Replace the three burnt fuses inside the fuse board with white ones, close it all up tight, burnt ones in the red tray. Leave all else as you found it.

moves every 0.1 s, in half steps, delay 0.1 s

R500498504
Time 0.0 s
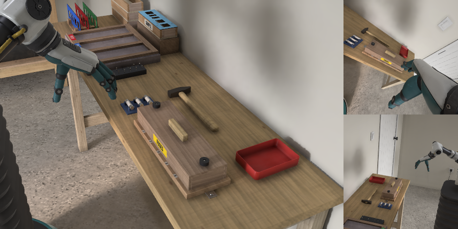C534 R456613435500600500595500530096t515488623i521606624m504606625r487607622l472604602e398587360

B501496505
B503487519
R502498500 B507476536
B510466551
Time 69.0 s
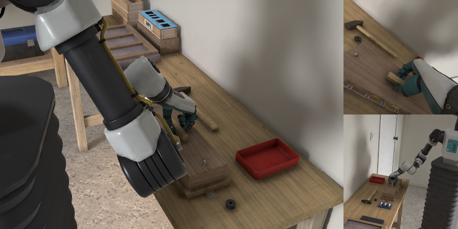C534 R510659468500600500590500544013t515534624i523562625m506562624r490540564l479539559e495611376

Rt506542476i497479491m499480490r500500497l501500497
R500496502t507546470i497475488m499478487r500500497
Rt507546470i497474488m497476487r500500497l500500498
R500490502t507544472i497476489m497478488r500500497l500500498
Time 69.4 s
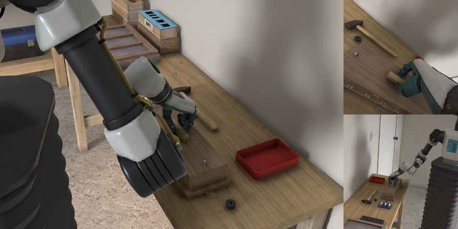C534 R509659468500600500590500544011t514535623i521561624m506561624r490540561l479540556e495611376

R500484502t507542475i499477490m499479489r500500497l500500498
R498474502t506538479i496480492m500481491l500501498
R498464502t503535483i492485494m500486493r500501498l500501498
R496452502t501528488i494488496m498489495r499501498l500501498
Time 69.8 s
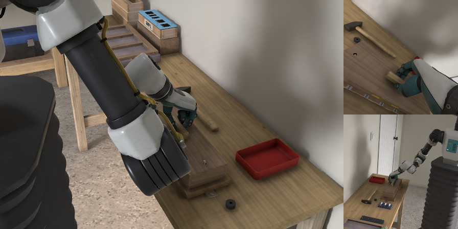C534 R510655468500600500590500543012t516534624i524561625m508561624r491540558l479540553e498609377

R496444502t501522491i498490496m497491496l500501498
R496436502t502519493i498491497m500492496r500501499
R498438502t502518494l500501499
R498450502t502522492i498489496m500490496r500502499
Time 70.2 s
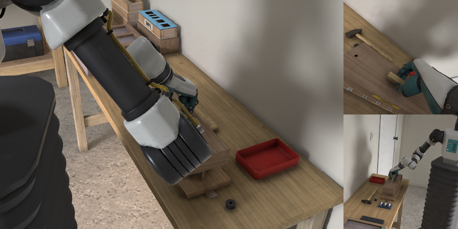C534 R510642468500600500590500544013t515533624i524561625m506561624r490541557l478542551e508602379

R496468500t503527489i498487495m499488495
R496482500t503529487i498486495m499487494
Rt503530487i498485495m499485494
hold
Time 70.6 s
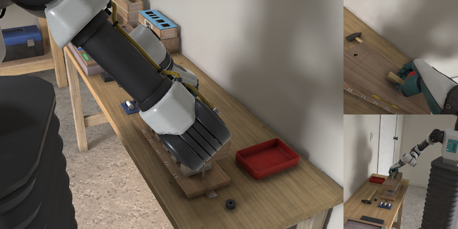C534 R510640468500600500590500544012t514534624i524561625m506561625r490543556l478542551e512599380

hold
R503496510t503527489i497487495m499487494
R513496519t503524491i497489496m499489495
R528498535500500498500t503521492i498490496m499490495
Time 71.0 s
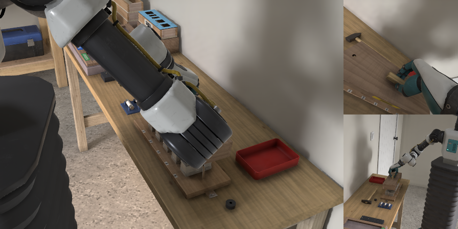C534 R512640470500600500590500544012t514533624i523561625m506561625r490543556l478542551e514597382

R538500546t502520493i499491497
R545498554500500498500m500491496
R547498556
R547502556500500498500
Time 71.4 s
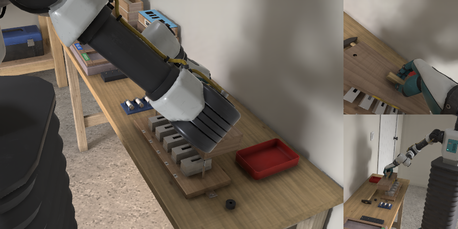C534 R521640480501600500590499544013t514533624i524561625m507561625r490543556l478542551e517595390

R547506554500500496500
R547508554
R547510554
R547512554500500498500
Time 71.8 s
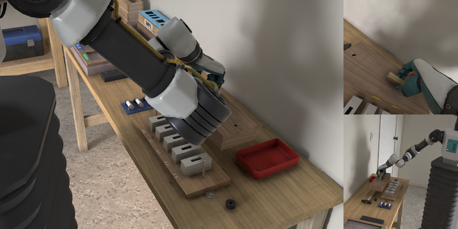C534 R534644493502600499590498544013t514533624i524561625m507561625r490543556l478542551e513600399

R547514554
R549514554500500496500
R547514552
R547512552
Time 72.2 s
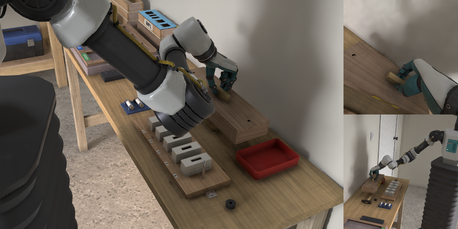C534 R543647503503600498590498544013t514533624i524561625m507561625r490543556l478542551e507603412

R547512552502498496500
R547516550
R540522544500500496500
R528532533
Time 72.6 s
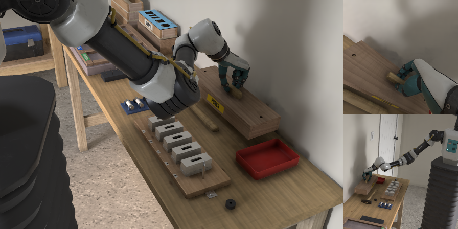C534 R554652513504600498590497544013t514533624i524561625m507561625r490543556l478542551e501602426

R515542521
R506544508
R500538500t503520493m499490495
R496524496
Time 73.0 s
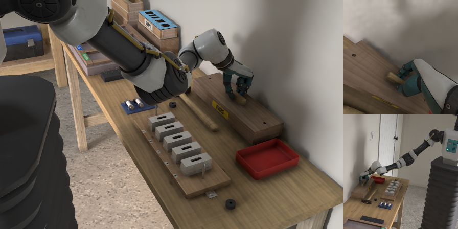C534 R556662516505600498590496544013t514533624i524561625m507561625r490543556l478542551e496602434

R496510496
R498500498
Rt503522492i498490496m498489495
Rt504523491
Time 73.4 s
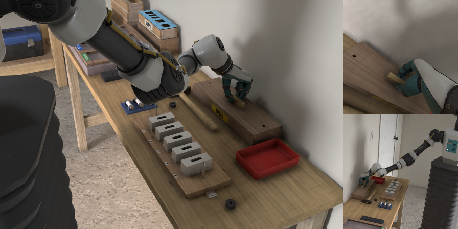C534 R556663516506600498590496544013t514533624i524561625m507561624r490543556l478542551e495602434

Ri498489496
R498500496t503518494i499492497m500491496
Rt501506498i500497499m500497499
Rt500499500i500501500m500501500
Rt500497500i500503500m500503500
Rt500495500i500505500m500505500
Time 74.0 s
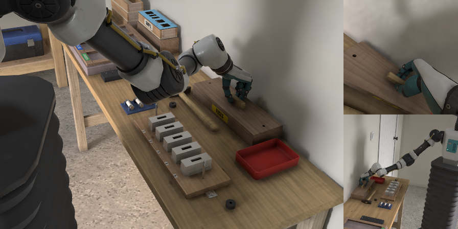C534 R556664516505600498590496544017t514531624i524562625m506563625r490543556l478542551e495602434

Rt501488500i500512500m500512500r500500503l501498502
Rt501488500i500508501m500508501r500499504l500499503
Rt501489500r500498507l500498505
Rt501493500r500499504
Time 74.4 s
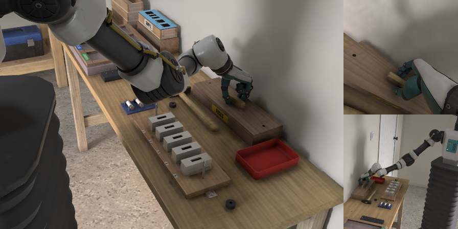C534 R556664516505600498590496544038t515520624i524572626m506573625r490541561l478540554e495602434

Rr500501503
Rt500498500r500500502l501500502
R498486498t500499500
R498474498t500501501l500500502
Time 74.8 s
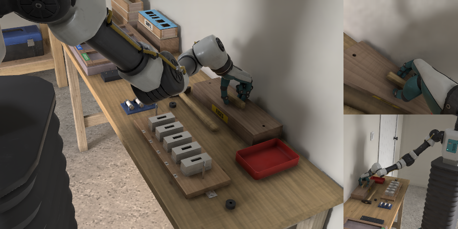C534 R556663516505600498590496544040t515517624i524572626m506572625r490541564l479539558e496602434

R492458496t500503501r500499501
R482448491t500504500r500499501l500500501
R459456480r500500501
R434470471500500502500r500500501
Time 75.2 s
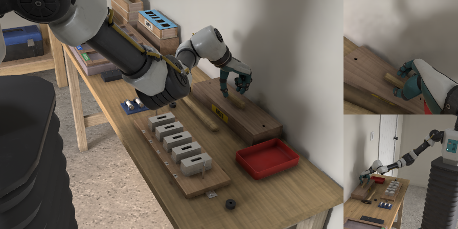C534 R550654514506600498590496544037t515521624i524572626m506572626r490540565l478539559e499604428

R416484464500500504500
R406492461
R402496459500500504500
R400498457
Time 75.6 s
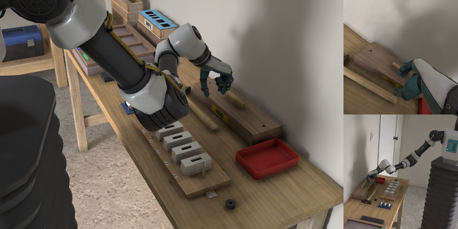C534 R533653507504600499590497544036t515521624i524572626m506572626r490540566l478539559e496610416

R400498459
R400498459500500504500
R400498459
R402500461500500504500
